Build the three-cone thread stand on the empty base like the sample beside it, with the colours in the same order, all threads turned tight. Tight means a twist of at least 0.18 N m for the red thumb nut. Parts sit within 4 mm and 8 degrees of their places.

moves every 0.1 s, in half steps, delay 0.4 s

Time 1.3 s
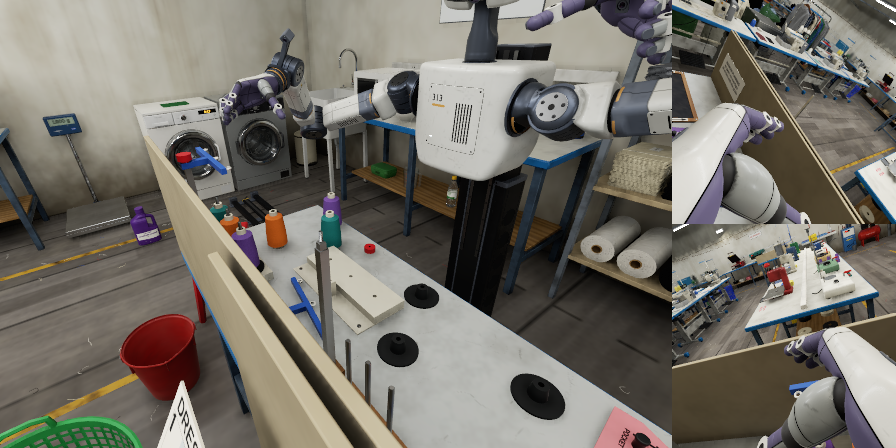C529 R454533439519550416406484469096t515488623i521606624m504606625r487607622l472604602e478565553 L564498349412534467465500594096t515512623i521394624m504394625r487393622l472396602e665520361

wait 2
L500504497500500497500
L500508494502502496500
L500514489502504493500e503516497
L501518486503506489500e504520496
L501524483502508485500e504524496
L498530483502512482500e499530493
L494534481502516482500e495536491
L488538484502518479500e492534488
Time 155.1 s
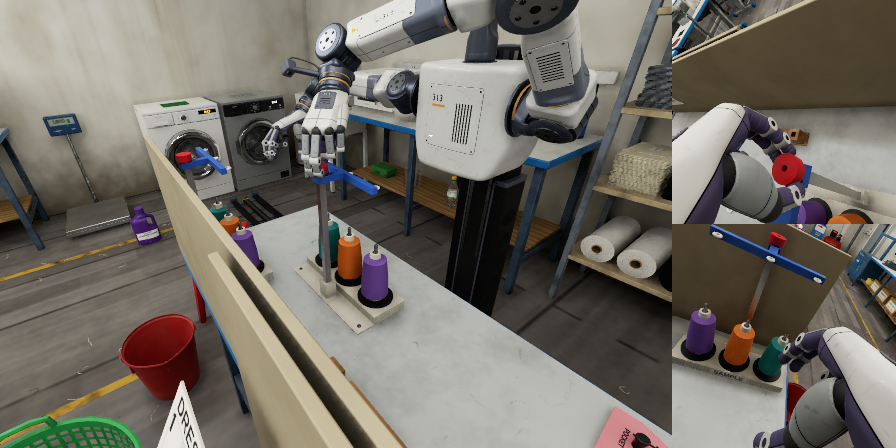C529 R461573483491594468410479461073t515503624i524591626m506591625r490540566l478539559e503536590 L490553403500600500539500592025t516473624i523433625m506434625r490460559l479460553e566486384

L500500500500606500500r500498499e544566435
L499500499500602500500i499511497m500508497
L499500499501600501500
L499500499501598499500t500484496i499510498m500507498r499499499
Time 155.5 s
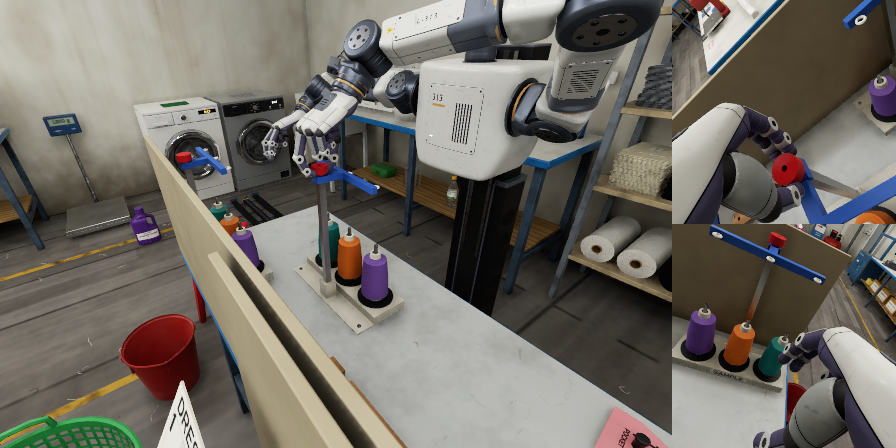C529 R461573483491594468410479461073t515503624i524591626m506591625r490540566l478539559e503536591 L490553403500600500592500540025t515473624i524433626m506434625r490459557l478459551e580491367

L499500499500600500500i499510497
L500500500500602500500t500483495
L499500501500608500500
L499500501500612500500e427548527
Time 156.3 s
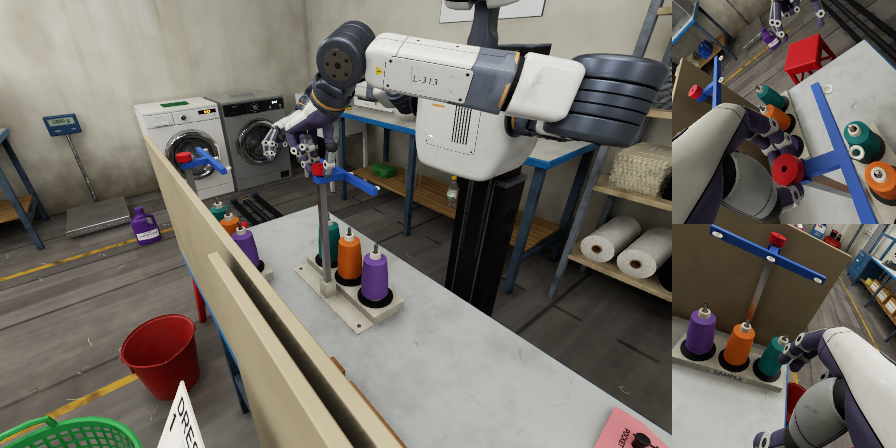C529 R461573483491594468410479461073t515503624i524591626m506591625r490540566l478539559e503536590 L490553402500600500556500417025t515473624i524433625m506434625r490457556l478459551e578519354

L500500503497544500500
L501500499497514500500
Lt501484496i499509498m500507498
L501500499t500487497i499508498m500505498
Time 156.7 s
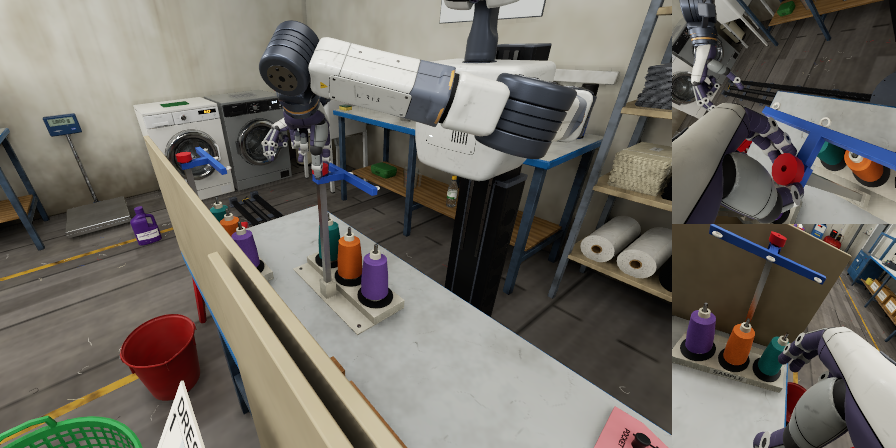C529 R461573483491594468410479461073t515503624i524591626m506591625r490540566l478539559e503536590 L490553402500600501484501401024t515473624i524433625m506434625r490457556l478459551e561525365

hold
L499500501t500491498i499505499m500504499
L500500500500502500500t500497500i500501500m500501500
L500500500500504500500t500501500i500499500m500499500
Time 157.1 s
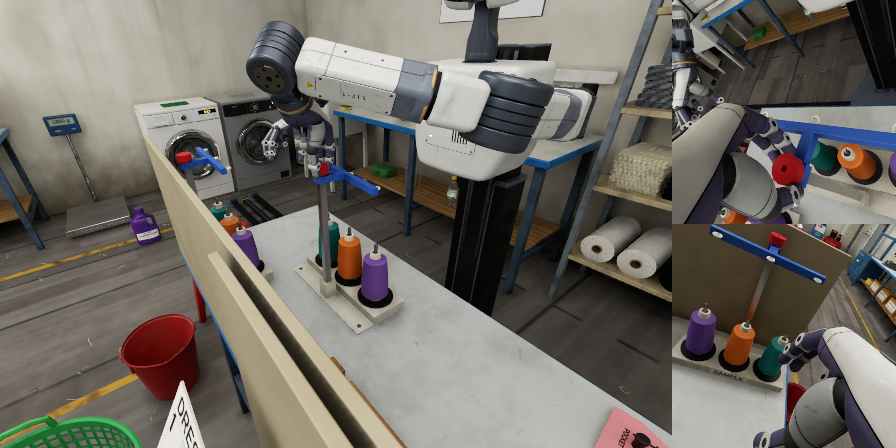C529 R462573483491594468410479461073t515503624i524591626m506591625r490540566l478539559e503536590 L490554402500600501472500404025t515473624i524433626m506434625r490457556l478459551e556524369

L500500500500504500500t500503500i500497500m500497500
L500500500500494500500t500505500i500495500m500494500r500500501
L500500500500454500500t500511500i500489500m500489500r500501502l501502503
L501500499500414500500t500508500i500492500m500491500r500502506l501502505e573496438
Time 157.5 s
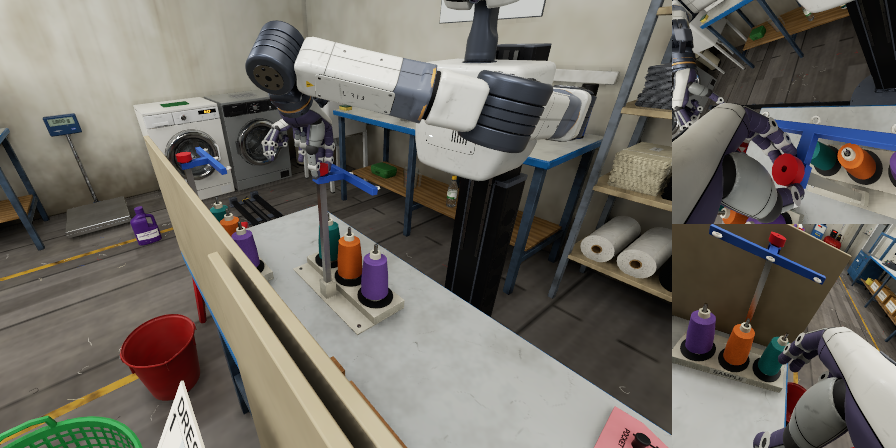C529 R461573483491594468410479461073t515503624i524591626m506591625r490540566l478539559e503536590 L490553402500600500472500404026t515474625i524433626m506433626r490457556l478459551e556524369

L504500499500392500500m500495500r500501504l500501504
L504498499500386500500r500503504l500500502
L504498502501386501500r500502504l500500502e590468453
L503500503501386501500
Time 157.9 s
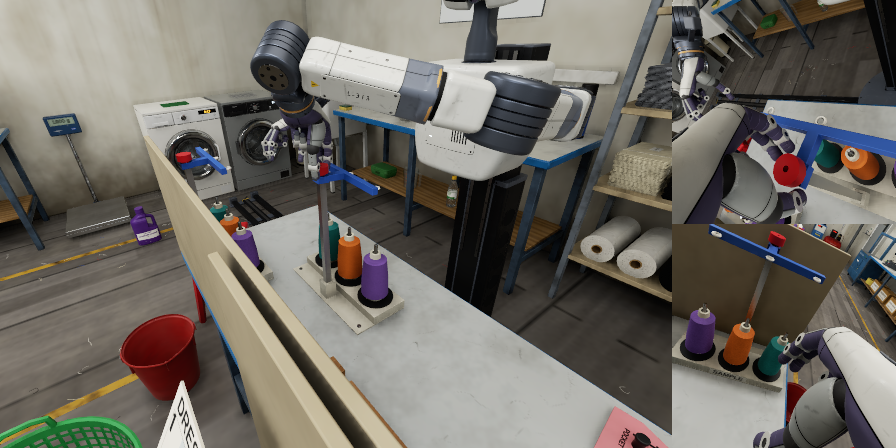C529 R461573483491594468410479461073t515503624i524591626m506591625r490540566l478539559e503536590 L489554403500600500489500401042t515482625i524425626m506425626r490458557l478460552e558524367

L501500504501392501500e568434486
L503500503501396501500r500499502l501500502e551418505
L501498501501400501500
L501498501500402500500
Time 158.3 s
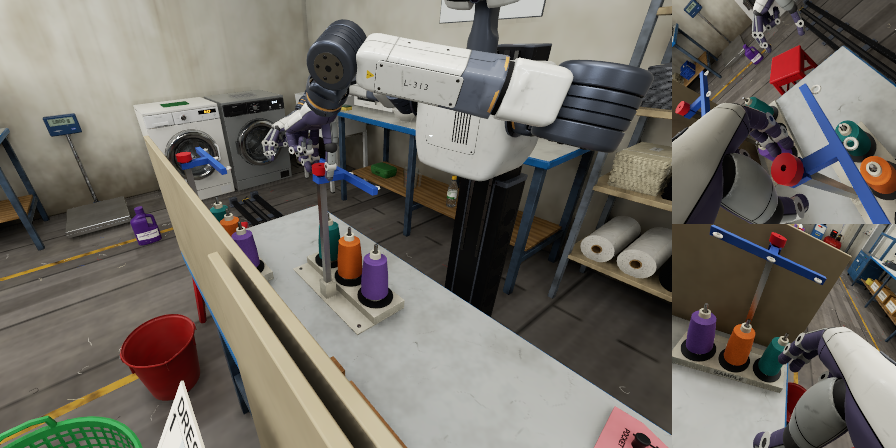C529 R461573483491594468410479461073t515503624i524591626m506591625r490540566l478539559e503536590 L490554402501600499560499420048t514485624i524422626m506422626r490461563l478460556e575521356

L499500501500400500500l500500501e492418548
L499500501500396500500
L499500501500392500500
L499498501500386500500e444436581
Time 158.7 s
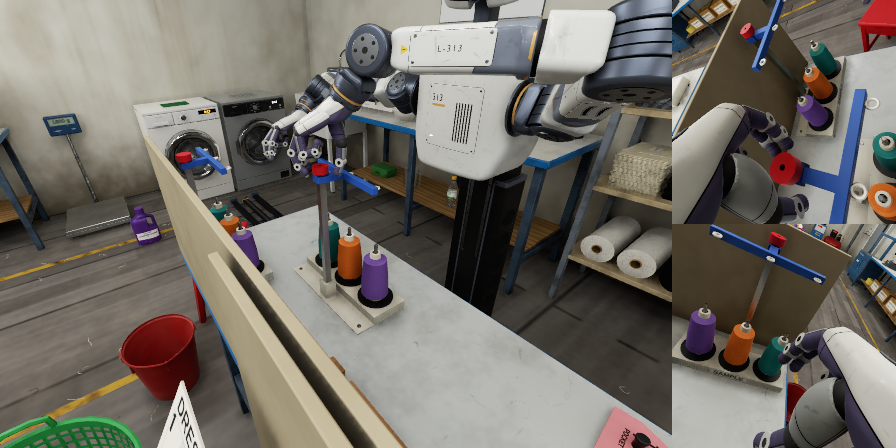C529 R462573483491594468410479461073t515503624i524591626m506591625r490540566l478539559e503536590 L491554403500600500597500477048t514485624i524422626m506422626r490460565l479461558e586506355

L497498500499386501500
L499498501500386500500e430460592
L499500501500386500500
L499502501500386497500
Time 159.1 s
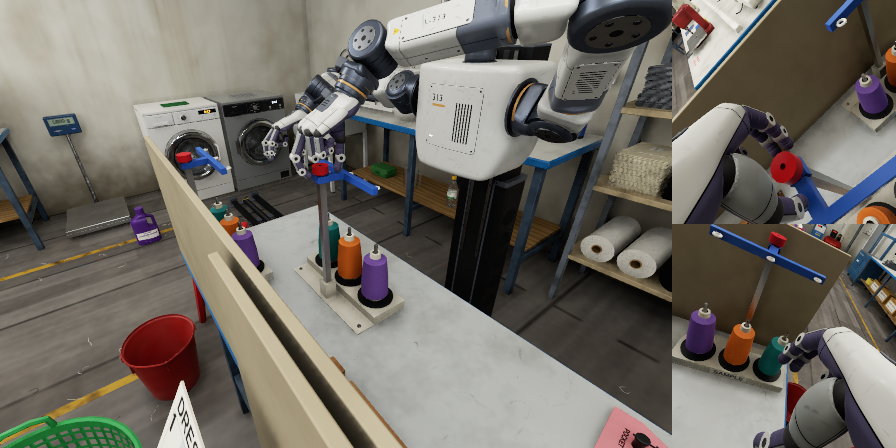C529 R461573483491594468410479461073t515503624i524591626m506591625r490540566l478539559e503536590 L491554403500600500589499546048t514485624i524422626m506422626r490460566l478461559e582492366

L500502503500384497500e425510581
L500502503501386499500
L500500503500408500500
L501500501500448500500
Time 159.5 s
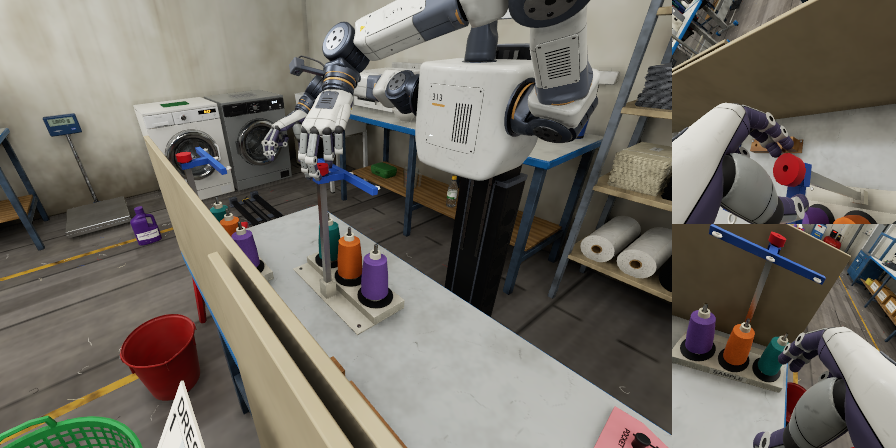C529 R461573483491594468410479461073t515503624i524591626m506591625r490540566l478539559e503536590 L490553403499600500532500595048t514485624i524422626m506422626r490460566l478461559e570484382

hold
L501500499
hold
Lt501495500i500506500m500505500
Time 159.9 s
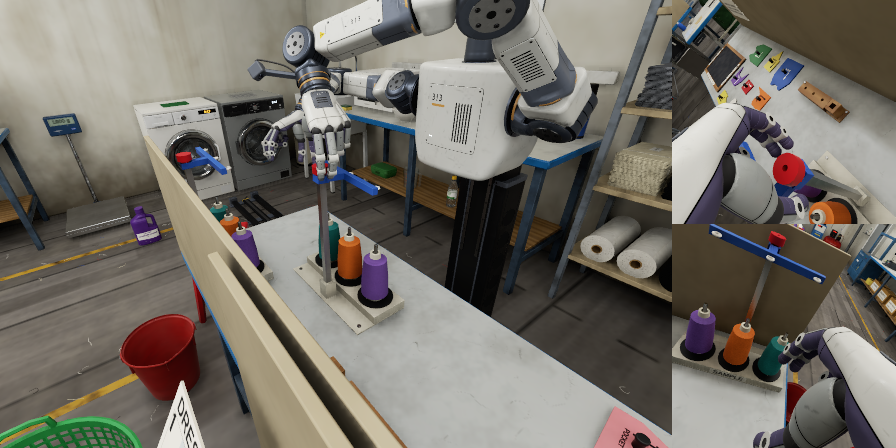C529 R461573483491594468410479461073t515503624i524591626m506591625r490540566l478539559e503536590 L490553403500600500465500594048t514485624i524422626m506422626r490460566l478461559e557487395

Lt501488500i500513500m500512500
Lt500488500i500513500m500512500
Lt500489500i500507500m500506500
Lt500501500m500502500
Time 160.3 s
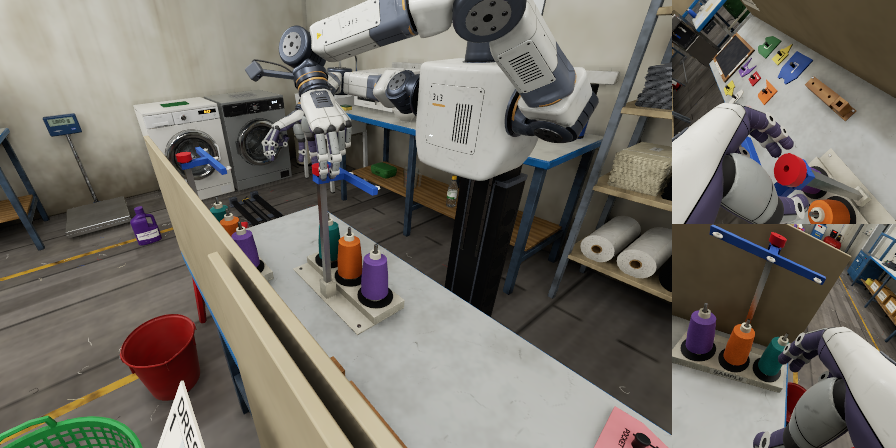C529 R461573483491594468410479461073t515503624i524591626m506591625r490540566l478539559e503536590 L491553403500600500462500592048t515485624i524422626m506422626r490460566l478461559e556488396

Lt501494498i499505498m500503498
Lt501487496i498510497m500507497r500500497l501500498
Lt502480494i498511497m500509497
L500500500500504500500r500500497l501500497
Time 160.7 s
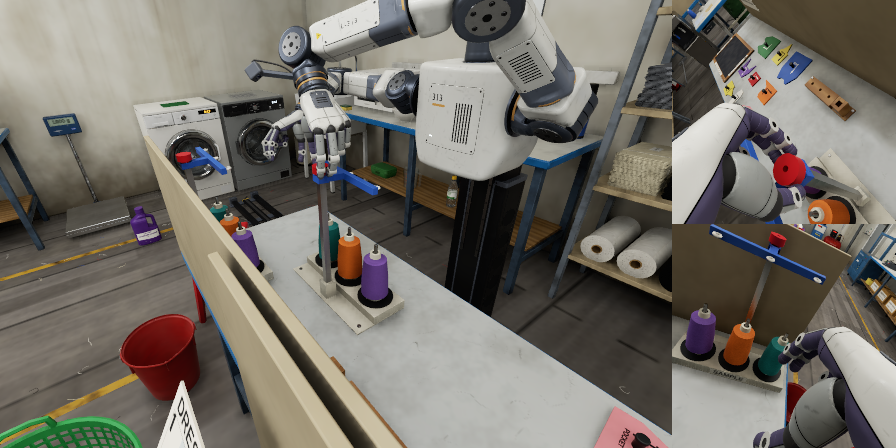C529 R461573483491594468410479461073t515503624i524591626m506591625r490540566l478539559e503536590 L490553403500600500462500592027t515475625i524433626m506433626r490460566l478461559e555488396

L500500500500538500500t501480494i499512497m500508497r500500497
L499500499500578500500l501500498
L500500500500606500500t500487497i499510498m500506498r500500497l500500498
L501500499500610500500i498509498r500500497l500500498
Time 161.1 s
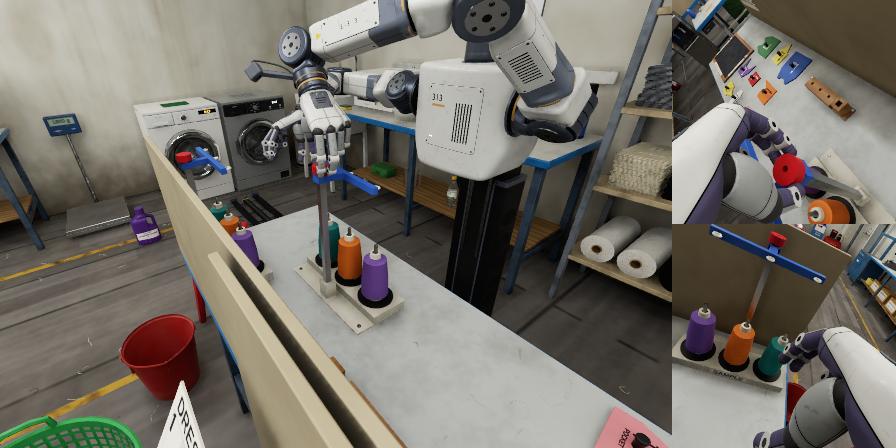C529 R461573483491594468410479461073t515503624i524591626m506591625r490540566l478539559e503536590 L490553403500600500462500592025t515474624i524434626m506435625r490460563l479461557e555488396

L500500500500612500500t501486496l500500498e570502422
L497500500500612500500r500499497l500499498
L499500499500612500500t501483496i499510497l500499498e571528415
L499502499501612499500t501481495i499511497m500507498
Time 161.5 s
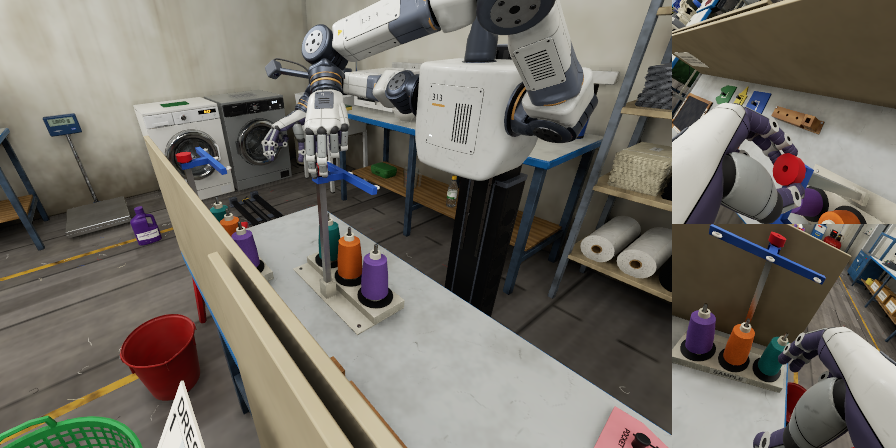C529 R461573483491594468410479461073t515503624i524591626m506591625r490540566l478539559e503536591 L490553403500600500513500599024t515474624i524434626m506435625r490460560l479460555e562485389

L500502497500612500500t501483496i499510497m500506498r500499499l500499499e561554419
L500500497501608501500t502480494i498511496m500508497l500499499
L500500500501604501500r500499499
L499500499501602499500r499498499
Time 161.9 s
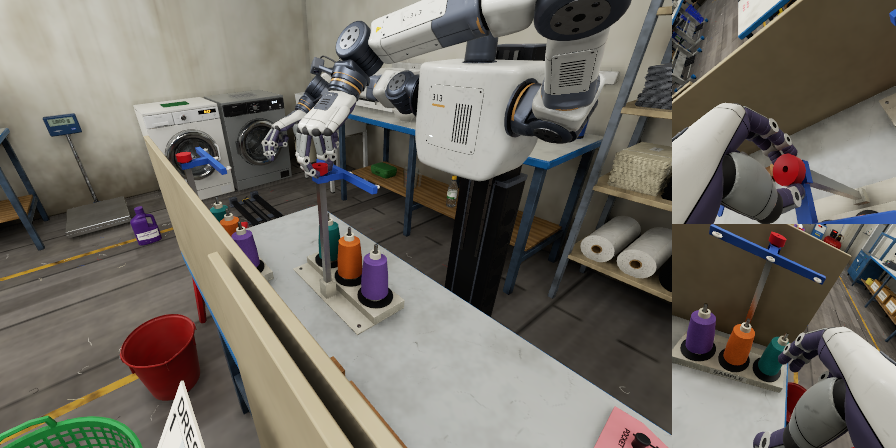C529 R461573483491594468410479461073t515503624i524591626m506591625r490540566l478539559e503536591 L490553403500600500578500563025t515474624i524434626m506435625r490460557l478460552e575488373

L499500499500598500500
L499500499500598500500
L500500500500600500500
L500500500500606500500
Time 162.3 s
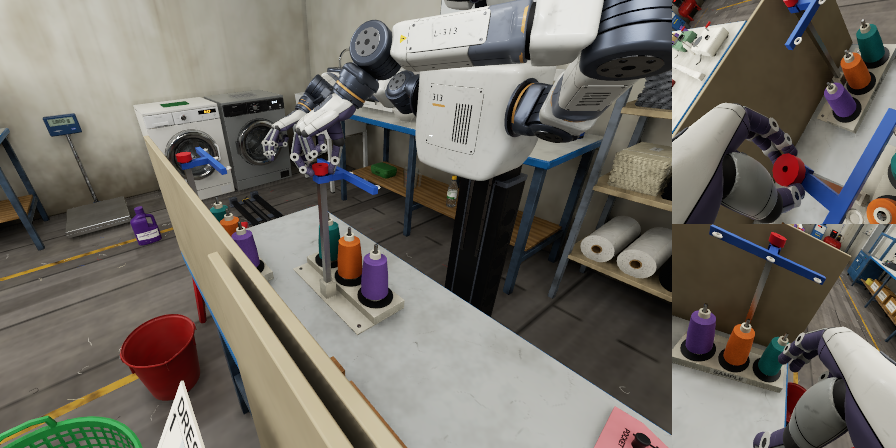C529 R461573483491594468410479461073t515503624i524591626m506591625r490540566l478539559e503536591 L490554403500600500600500495024t515474624i524434625m506435625r490459556l478459551e585500359

L500500500500612500500e431556520
L499500501500614500500t500483495i498511497m500506498
L500500503500616500500t498482494i498514496e410522553
L501500504500614500500t496482494m501501499
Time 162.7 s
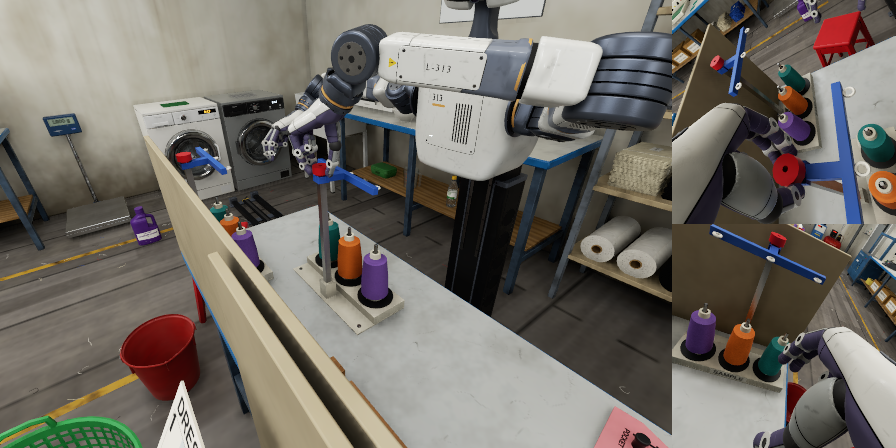C529 R461573483491594468410479461073t515503624i524591626m506591625r490540566l478539559e503536590 L490554402500600500576500435024t515474624i524434625m506435625r490457556l478458551e582515354

L501500501500602500500m501503499
L501500501499564499500t500482495
L500500500
L501500499497504500500t502484495
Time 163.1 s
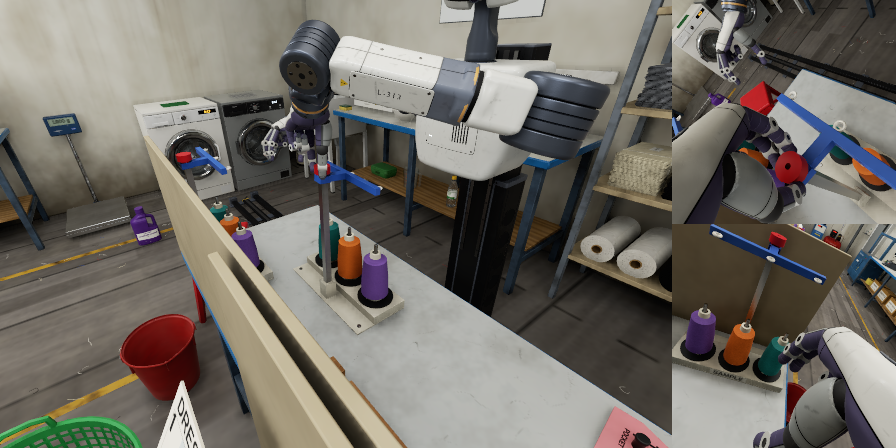C529 R461573483491594468410479461073t515503624i524591626m506591625r490540566l478539559e503536590 L490554402500600500510500400022t517473624i525433626m505438624r490457556l478458551e567524360

L501500499t502489497i497511497m500502499
hold
hold
Lm500502500
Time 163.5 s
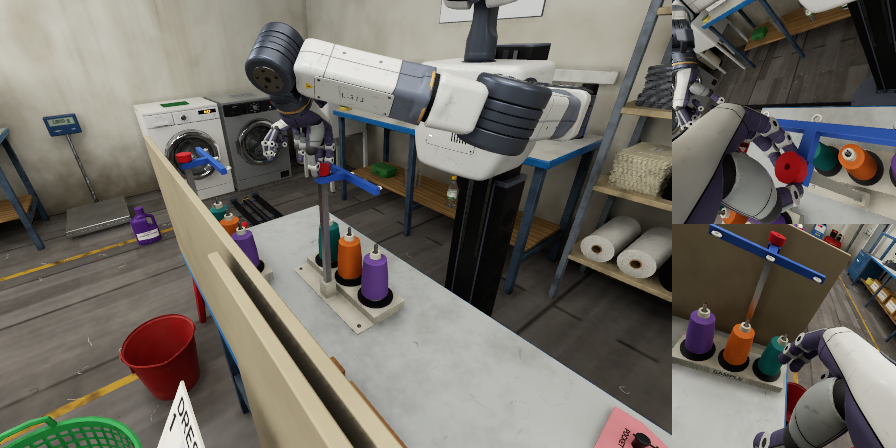C529 R461573483491594468410479461073t515503624i524591626m506591625r490540566l478539559e503536590 L490554403500600501473501404022t514472624i525433626m506437624r490457556l478458551e556525369

hold
Lt501491498i498508498m500501500
L500500500500502500500t500498500i500502500
L500500500500504500500t500501500i500499500m500499500
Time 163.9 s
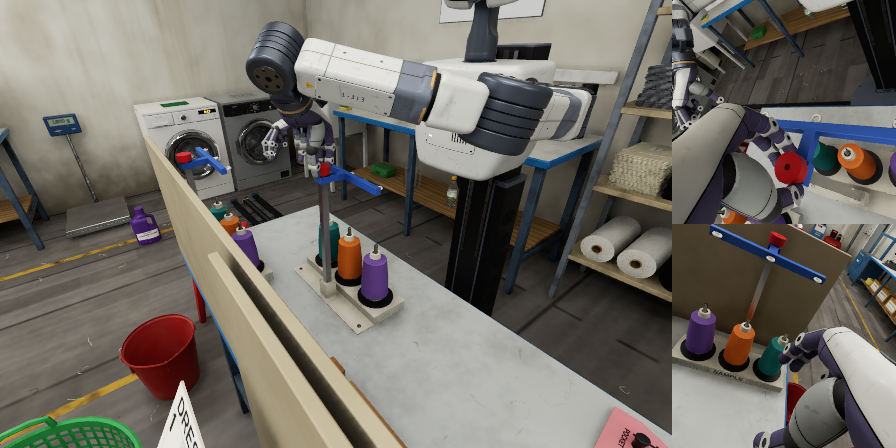C529 R461573483491594468410479461073t515503624i524591626m506591625r490540566l478539559e503536590 L490554402500600500473500404023t515473624i525433626m506437624r490457556l478458551e556525369

L500500500500504500500t500503500i500497500m500496500
L500500500500494500500t500505500i500494500m500493500
L500500500500454500500t500512500i499489499m500485500r500501502l500500503e537494466
L501500499500414500500t500508500i499492499m501488500r500502506l500501503
L503500497500392500500m501493500r500501505l501502506e592484431
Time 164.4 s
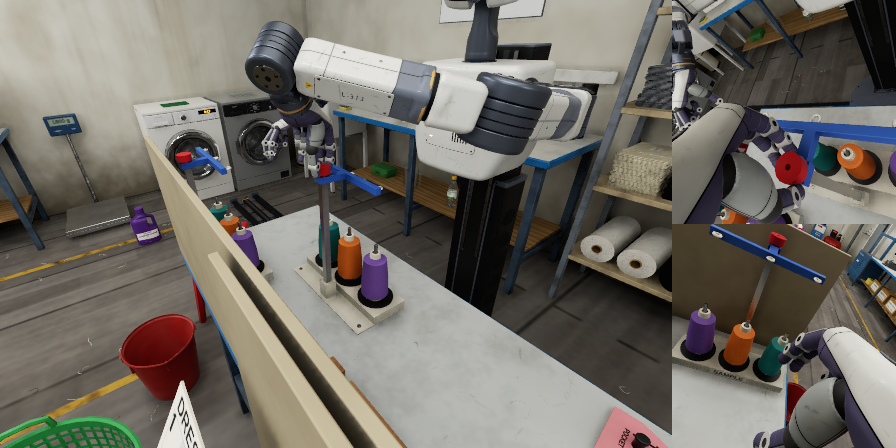C529 R461573483491594468410479461073t515503624i524591626m506591625r490540566l478539559e503536590 L490554403500600500471500404026t515475624i525432626m506436625r490457556l478458551e556524369

L504500499500388500500i500499500r501503504l501501504
L501498501500384500500r501502503l500500503
L501498504501388501500m500500501r500501503l500500502e580454469
L500498503500392503500r500500502
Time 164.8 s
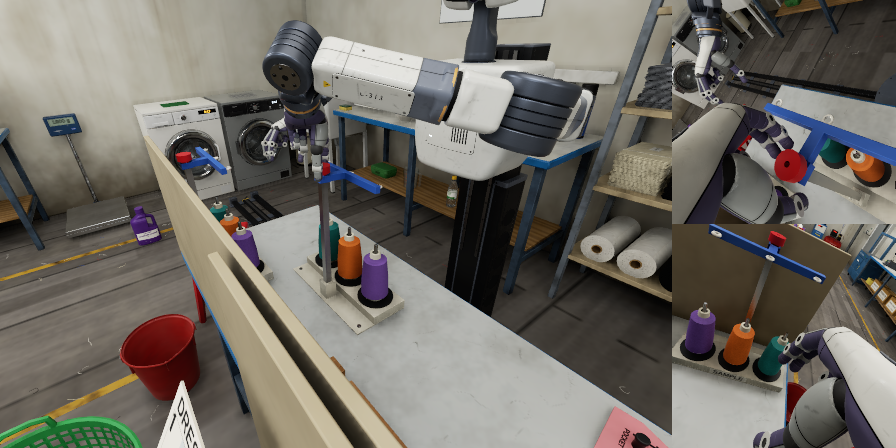C529 R461573483491594468410479461073t515503624i524591626m506591625r490540566l478539559e503536590 L490554402500600500507500400047t515484624i524422625m506423625r490459560l478459554e562524364

L501498501500398503500r500499503l501501502e551418505
L501498501501400501500r500499502
L501500501501402501500e516412535
L500502503500400500500
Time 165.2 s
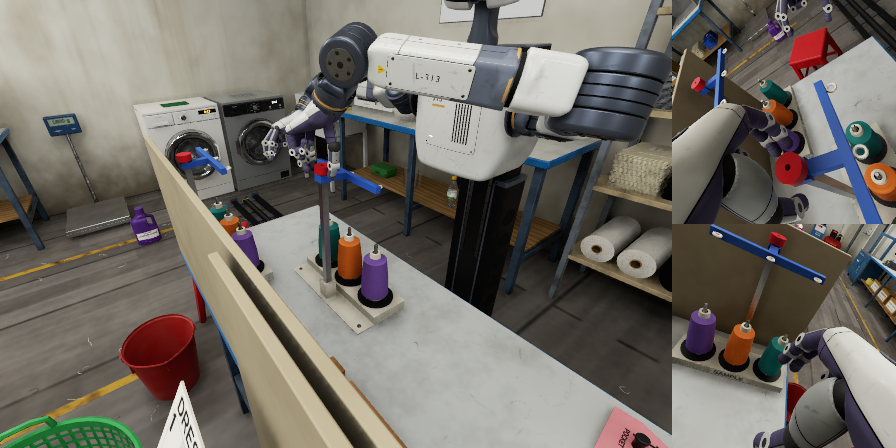C529 R461573483491594468410479461073t515503624i524591626m506591625r490540566l478539559e503536591 L490554403501600500574499433048t515484624i524422625m507422625r490461564l478460558e579518354

L499500501500396500500
L499498501500390500500e459428571
L499498501500388500500
L499498501500386500500e436448589
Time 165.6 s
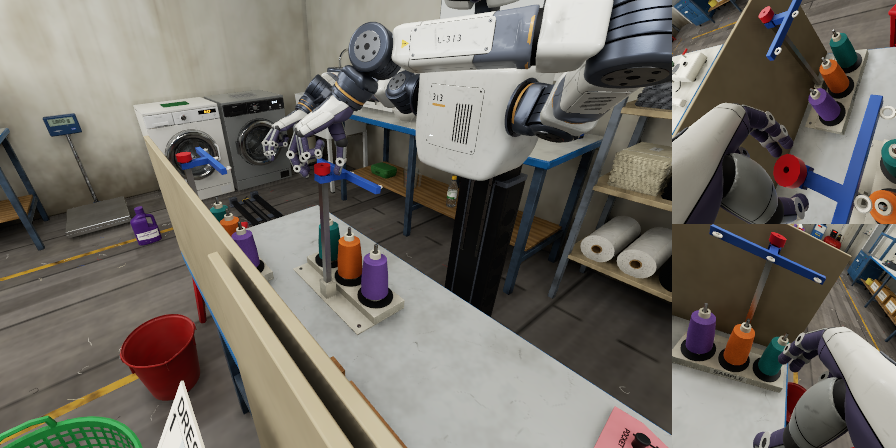C529 R462573483491594468410479461073t515503624i524591626m506591625r490540566l478539559e503536590 L490554403500600500600500493048t515484624i524422625m507422626r490460566l479461559e586502357

L499500501500384500500
L499500501500384500500e427478592
L499502501499386499500
L499500501500384497500
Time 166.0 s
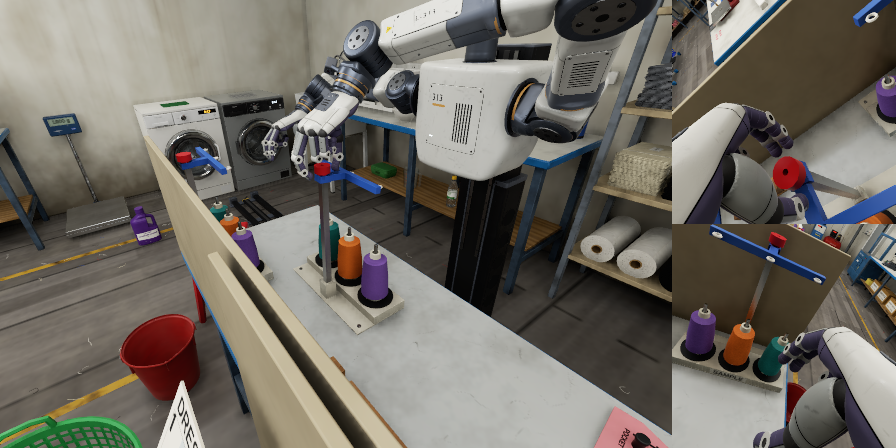C529 R461573483491594468410479461073t515503624i524591626m506591625r490540566l478539559e503536590 L490554403500600500579500561048t515484624i524422625m507422626r490460566l479461559e580488370

L500502503501386499500e429522568
L500502503501406499500e443530544
L501500501500448500500
hold
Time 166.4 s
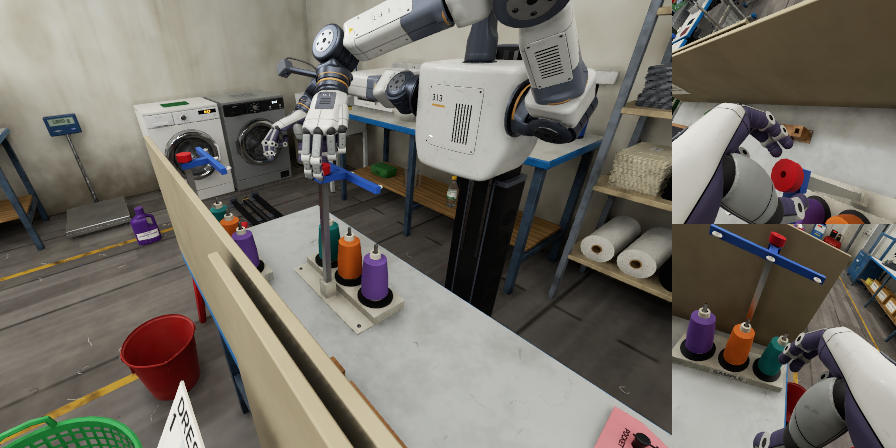C529 R461573483491594468410479461073t515503624i524591626m506591625r490540566l478539559e503536590 L490554402499600500514500599048t515484624i524422625m507422626r490460566l479461559e566483387

L501500499500498500500
hold
hold
L503500503t500496500i500505500m500505499
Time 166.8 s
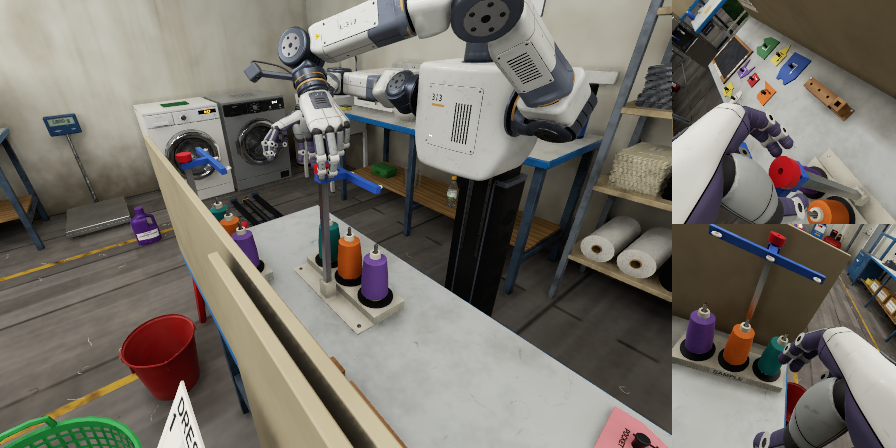C529 R461573483491594468410479461073t515503624i524591626m506591625r490540566l478539559e503536590 L490554403500600500462500592048t515484624i524422625m507422626r490460566l479461559e555488396

L507500507t500488500i500512500m500513499
Lm500512500
Lt500490500i499510500m500510500
L500500500t500501500i499505500
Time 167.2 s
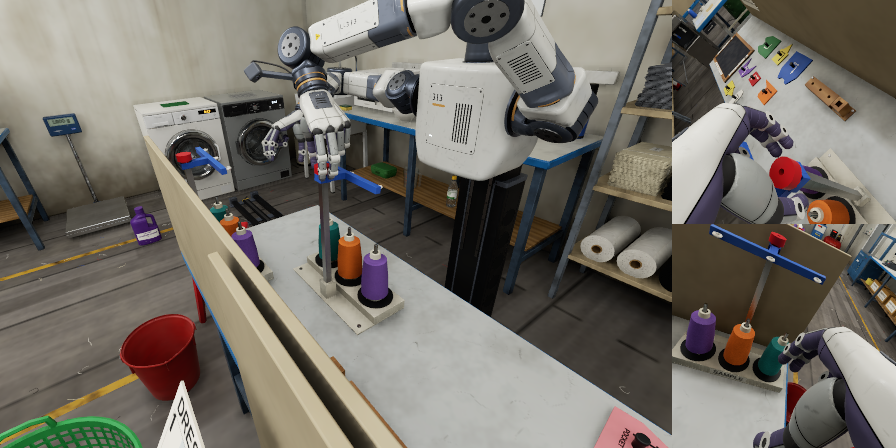C529 R461573483491594468410479461073t515503624i524591626m506591625r490540566l478539559e503536590 L490554403500600500462500592047t515484624i524422625m507422626r490460566l479461559e555488396

Lt500499499i499501500m500502499
Lt501489497i499503499m500504498r500500498l500500498
Lt502480495i499505498m499506497r500500497
Lt502480495i499507498m499508497l501500497
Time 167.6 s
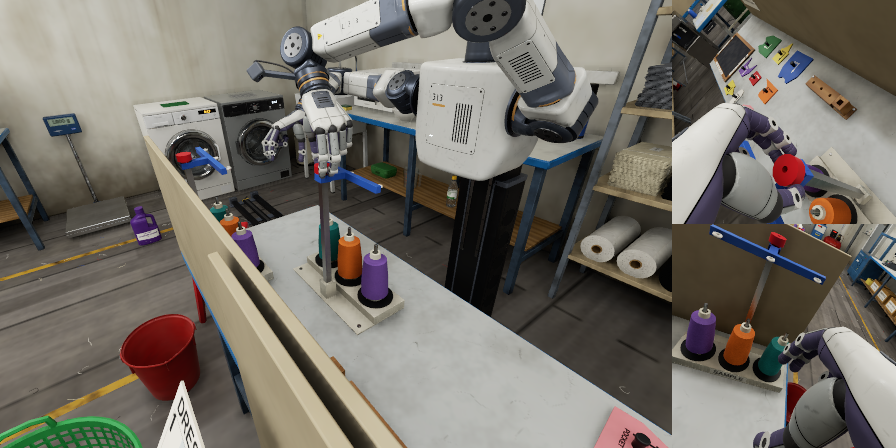C529 R461573483491594468410479461073t515503624i524591626m506591625r490540566l478539559e503536590 L491554404500600500462500592027t515475625i524433625m507434626r490460566l479461559e556488396

Lt501481495i499509498m499510497r500500497
L494500497i499510497r500500497l501499498e496508496
L490500493500506500500l500500498e496512490
L490500493500542500500m500510496r500500497l500500498
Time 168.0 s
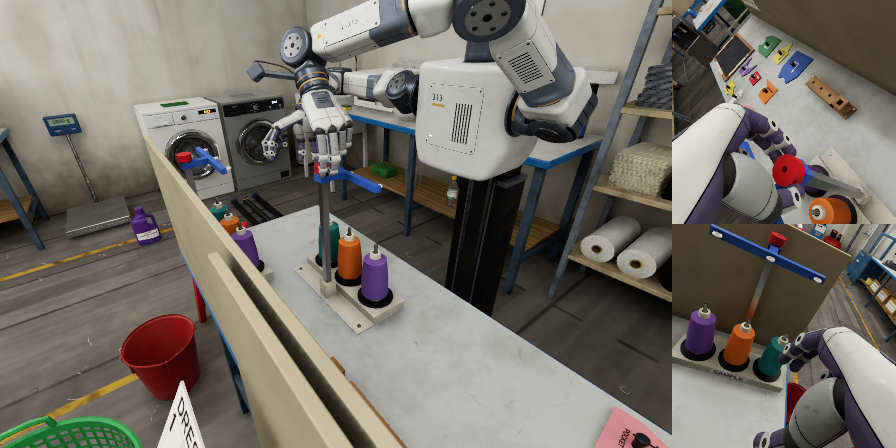C529 R461573483491594468410479461073t515503624i524591626m506591625r490540566l478539559e503536590 L491554404500600500462500592025t515473624i523433625m506434625r490460564l479461558e556488396

L496500496500582500500e540492446
L503500500500606500500r500500497l500499498
L504500499500610500500
L501500499500614500500e572504419
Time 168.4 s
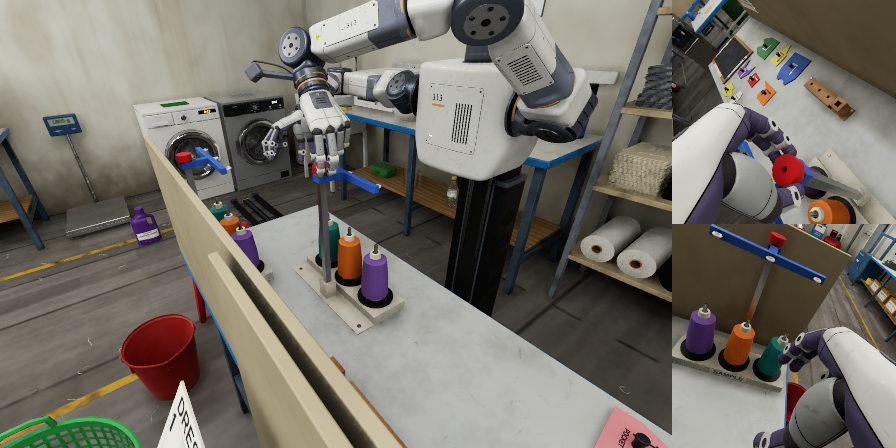C529 R461573483491594468410479461073t515503624i524591626m506591625r490540566l478539559e503536590 L490554403500600500465500594024t515473624i524434625m506435625r490460561l479460555e555489395

L500500500500612500500r499499498l500499498
L499500501500614500500e573530417
L500500500501612501500
L501500499501612501500r500498499l500499499e562554423
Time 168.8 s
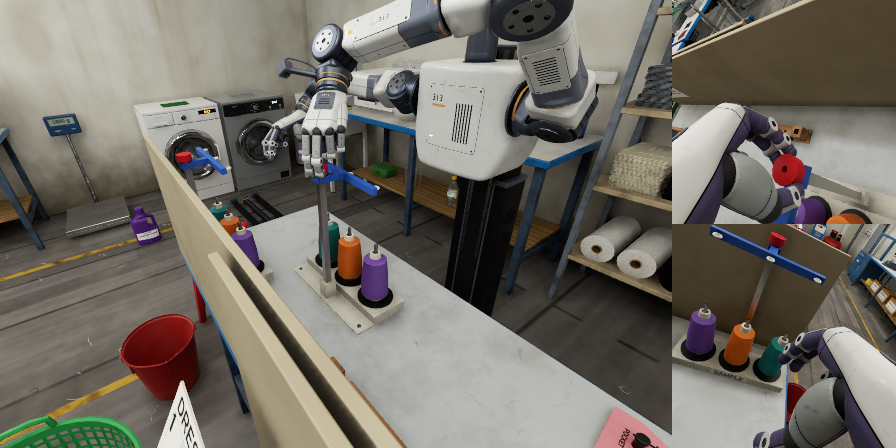C529 R462573483491594468410479461073t515503624i524591626m506591625r490540566l478539559e503536591 L490554402500600500533500594024t515473624i524434625m506435625r491460558l479460553e565488383

L501502499500610500500
L499500499500606500500
L499500499501602499500
L499500499501600499500
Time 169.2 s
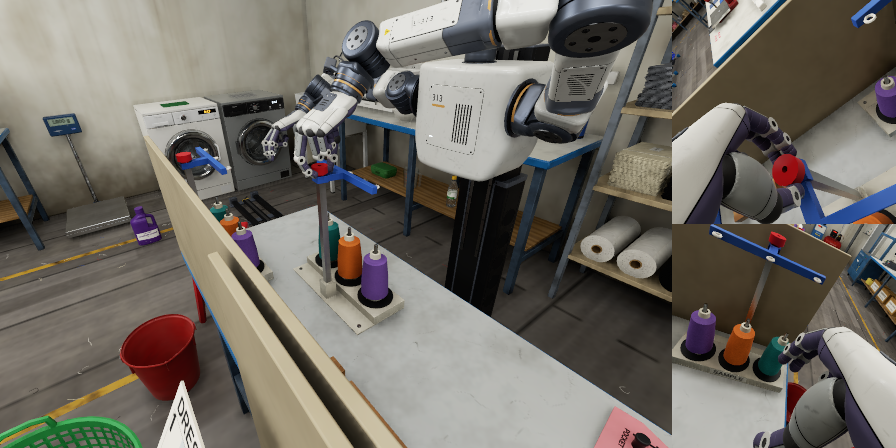C529 R461573483491594468410479461073t515503624i524591626m506591625r490540566l478539559e503536591 L490554403500600500590500545024t515474624i524434625m506435625r490459556l478459551e578493367

L500500500501602501500
L500502500501606501500t500481495r500499500
L500500500500610500500
L499500501500612500500e427546527
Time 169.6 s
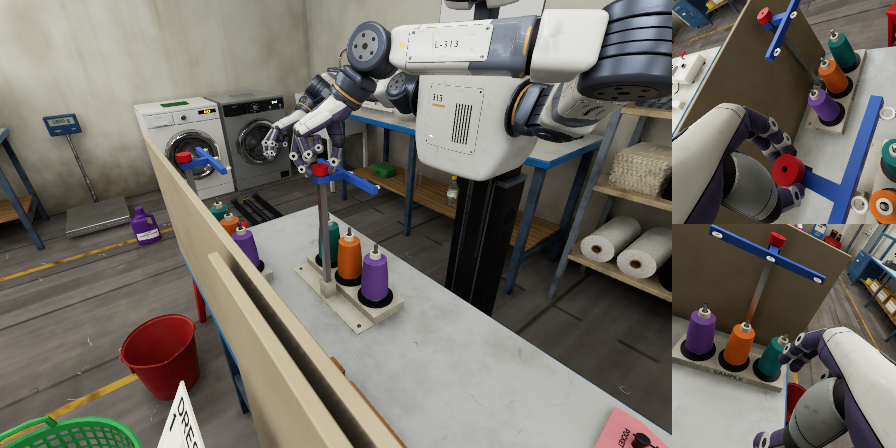C529 R461573483491594468410479461073t515503624i524591626m506591625r490540566l478539559e503536591 L490554403501600500597499476024t515474624i524434625m506435625r490458556l478458551e585506356

L500500503500614500500
L501500504500614500500t495483495i498512497m502507498
L503500503500616500500i498514497m501503499e405508571
L500500503500592500500
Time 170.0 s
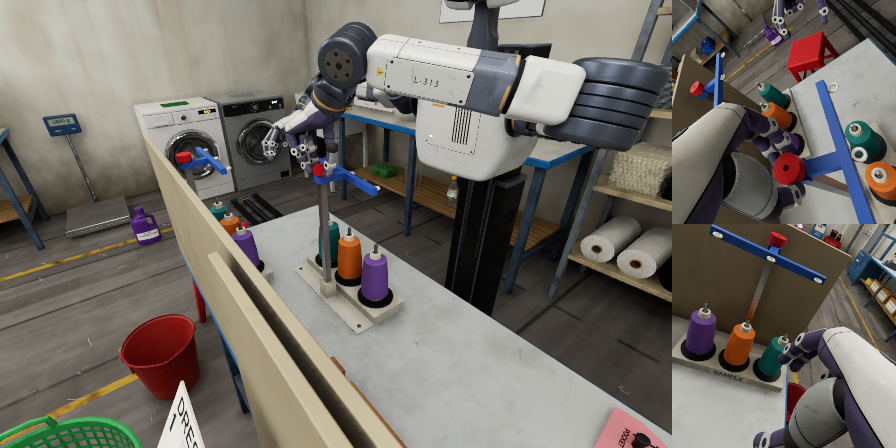C529 R461573483491594468410479461073t515503624i524591626m506591625r490540566l478539559e503536590 L490554402500600500558500418023t517473624i524433625m505436625r490457556l478458551e578520354

L500500500499550499500
hold
L502500496497502500500t501490497i498509497m501502499
hold
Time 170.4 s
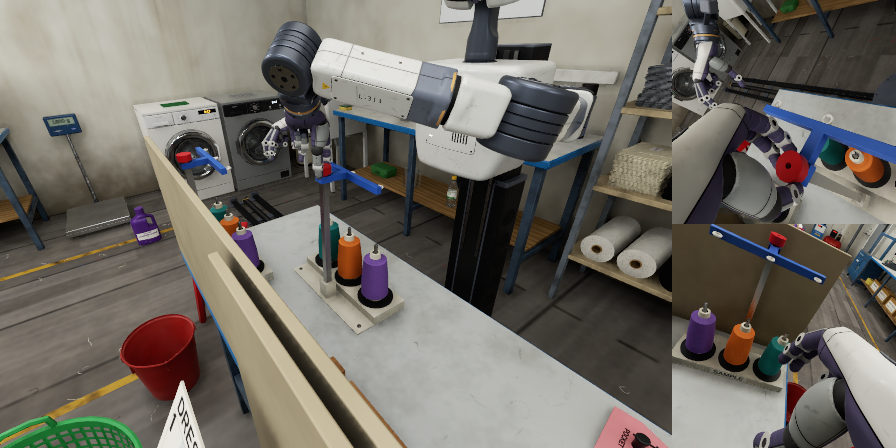C529 R461573483491594468410479461073t515503624i524591626m506591625r490540566l478539559e503536590 L490554403500600501486501401021t514472624i525432626m506438625r490457556l478458551e561525364

hold
L499500501
hold
hold
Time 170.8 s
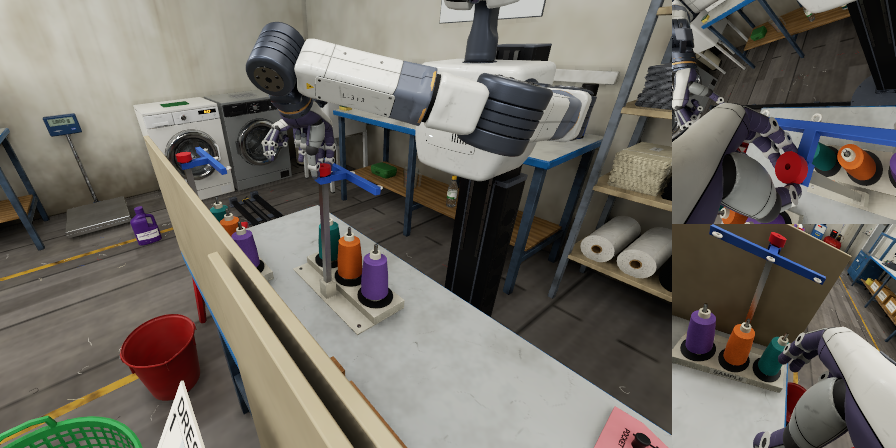C529 R462573483491594468410479461073t515503624i524591626m506591625r490540566l478539559e503536590 L490554402500600501472501404022t513472624i525433626m506438625r490457556l478458551e556525369

L500500500500502500500t502491498i498507499m500501500
L500500500500504500500t501497500i499502500
L500500500500504500500t500501500i500499500m500499500
L500500500500496500500t499503500i500497500m500497500
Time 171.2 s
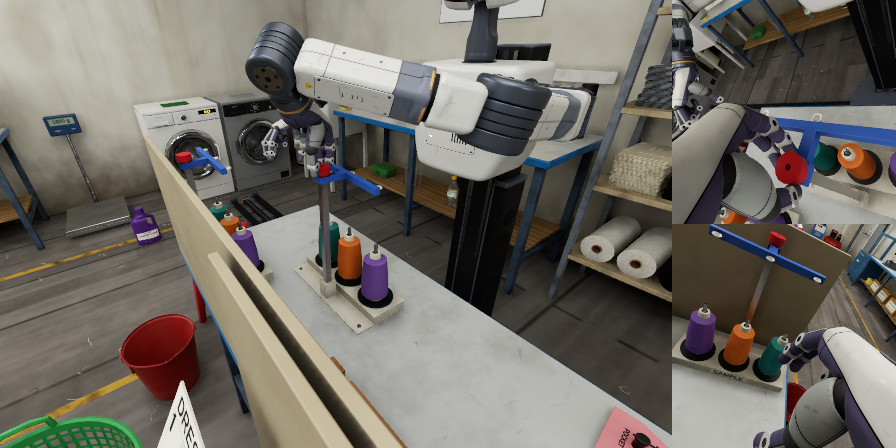C529 R461573483491594468410479461073t515503624i524591626m506591625r490540566l478539559e503536590 L490554403500600500472500404022t513472624i525433625m506438624r490457556l478458551e556525369

L500500500500458500500t499505500i500495500m500494500
L501500499500418500500t501511500i499489499m500484500r500502504l500502503e567498440
L504500499500392500500t502509500i499492499m500487500r500501503l500501503
L506500500500386500500m500492500r500502507l501502506e596482436
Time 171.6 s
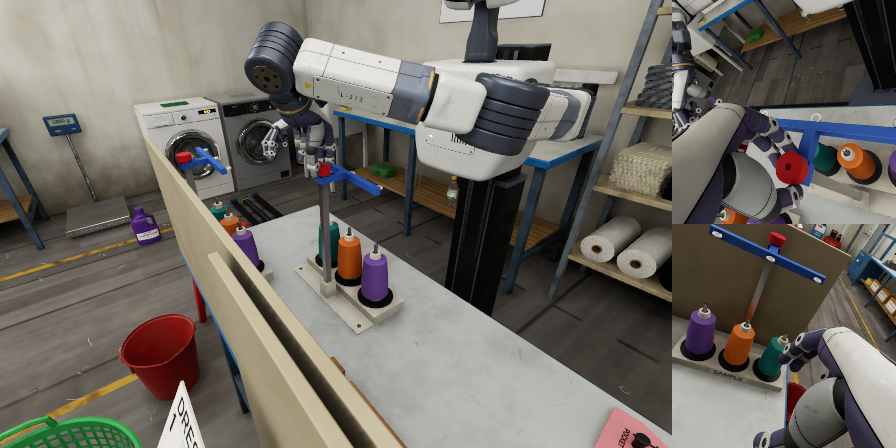C529 R461573483491594468410479461073t515503624i524591626m506591625r490540566l478539559e503536590 L490554403500600500471500404025t513474624i525432626m506437625r490457556l478458551e556525370

L504500502501386501500i499499500r500500504l501501503
L500498503500386503500r500500504e585452465
L500498503500392503500r500500502l500500502
L503498503501398501500r500500502e551420502
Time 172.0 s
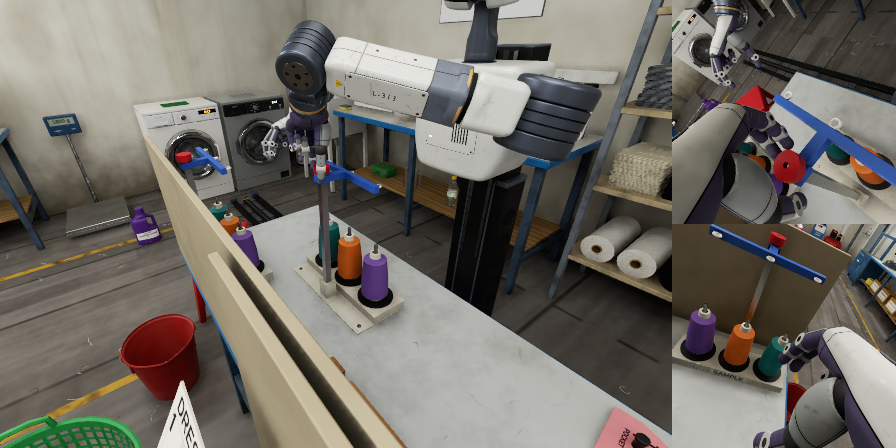C529 R461573483491594468410479461073t515503624i524591626m506591625r490540566l478539559e503536591 L490554402501600499524499403046t514483624i524422625m506423625r490458559l478459553e566524361

L503500503501402501500
L501498501501402501500r500500502l500500502
L500500503500400500500r500501501e496422542
L499500501500396500500
